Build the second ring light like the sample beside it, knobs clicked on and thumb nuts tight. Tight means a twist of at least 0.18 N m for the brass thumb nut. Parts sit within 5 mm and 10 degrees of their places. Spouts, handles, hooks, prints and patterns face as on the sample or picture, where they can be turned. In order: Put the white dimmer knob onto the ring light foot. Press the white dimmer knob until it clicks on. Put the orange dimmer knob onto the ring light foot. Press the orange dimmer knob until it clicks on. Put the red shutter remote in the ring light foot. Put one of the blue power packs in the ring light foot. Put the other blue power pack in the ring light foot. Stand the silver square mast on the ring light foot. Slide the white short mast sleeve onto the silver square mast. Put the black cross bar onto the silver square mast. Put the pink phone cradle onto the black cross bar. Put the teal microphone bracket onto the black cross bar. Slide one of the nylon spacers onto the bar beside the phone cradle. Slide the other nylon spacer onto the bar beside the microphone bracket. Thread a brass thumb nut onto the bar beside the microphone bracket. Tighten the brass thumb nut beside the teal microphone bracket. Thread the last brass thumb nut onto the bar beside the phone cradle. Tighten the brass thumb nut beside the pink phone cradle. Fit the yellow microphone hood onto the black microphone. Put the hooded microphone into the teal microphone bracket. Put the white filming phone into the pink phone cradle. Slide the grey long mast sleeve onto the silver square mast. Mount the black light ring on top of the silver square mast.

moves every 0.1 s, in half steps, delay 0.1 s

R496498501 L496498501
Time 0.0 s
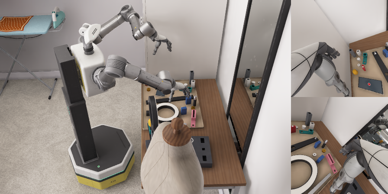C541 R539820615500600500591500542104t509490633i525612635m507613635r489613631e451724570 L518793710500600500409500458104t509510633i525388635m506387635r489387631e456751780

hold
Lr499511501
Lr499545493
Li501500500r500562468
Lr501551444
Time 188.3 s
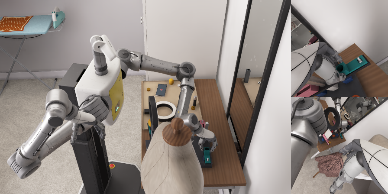C541 R429737460492597479588517545104t509490633i525612635m507613635r489613631e365749440 L574840525502600494400502503027t514474635i526431636m507430635r489453560e549771616

Lt500500499i500499500m500499500
Li500499500m500499500
Lt499504500i500495500m500495500
Lt499506500i500491500m500492500r500502505
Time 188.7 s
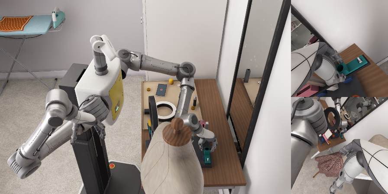C541 R429737460492597479588517545104t509490633i525612635m507613635r489613631e365749440 L574840525502600494400502503031t514475634i526428636m507427635r489453560e549771616

Lt499504500
Lt500501500m500497500r500501506
Lt500499500r500501506
L497494501r500501505
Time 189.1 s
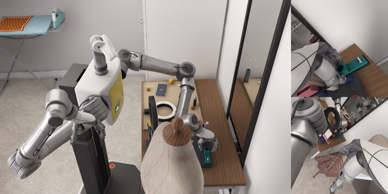C541 R429737460492597479588517545104t509490633i525612635m507613635r489613631e365749440 L574840525502600494400502503041t514479634i526421636m507421635r489455568e549771616

L499488504500498500500t500499500r500501503
L499476504r500501502
L498464506500498500500
L498462506500496500500i500501499e504476499
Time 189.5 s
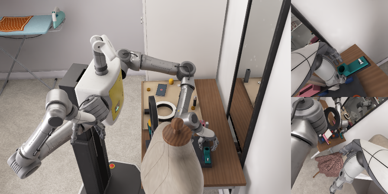C541 R429737460492597479588517545104t509490633i525612635m507613635r489613631e365749440 L574836525502600494400502502041t514478634i526420636m507421635r489457571e549769617

L500470506e504478495
L499482504
L499492504
hold
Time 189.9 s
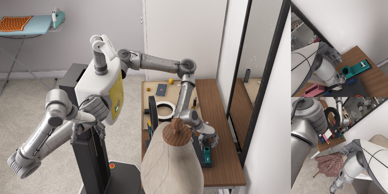C541 R429737460492597479588517545104t509490633i525612635m507613635r489613631e365749440 L574832525502600494400502500040t514478634i526422635m507421635r489457571e550766617

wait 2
Lt500501500i499498501
Lt499508502i498490503m499510494
Lt497519502i495478502m498524478
Lt496526499i495475499m500530457
Lt497523497i494479496m501519460
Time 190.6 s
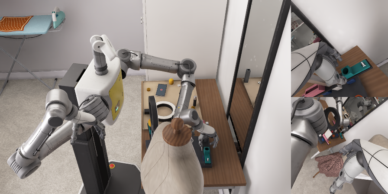C541 R429737460492597479588517545104t509490633i525612635m507613635r489613631e365749440 L574832526502600494400502500053t511492636i522404638m505441618r489457571e550766617

Li495489497m501506476
Lm500502490
Lm500500494
Lm500499495
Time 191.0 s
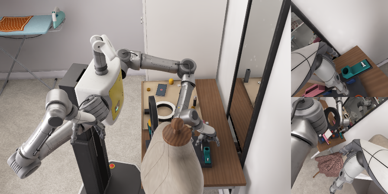C541 R429737460492597479588517545104t509490633i525612635m507613635r489613631e365749440 L574832526502600494400502500072t509510633i517388634m506454584r489457571e550766617

hold
L499494504t501495501i500506501
L498484506500498500500t502491501i500510501
L499470510500496500500t502490501i500511501
